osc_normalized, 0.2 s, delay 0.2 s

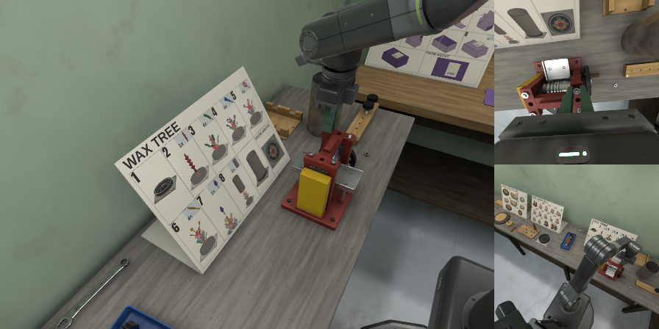R 495 -235 182, 0 0 -100, -2 -100 0, 12. Camera 327 355 626, 42 -59 -69, -84 -54 -5

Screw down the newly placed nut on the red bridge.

[0.000, -0.001, 0.000, 0.000, 0.000, 0.000, 0.51]
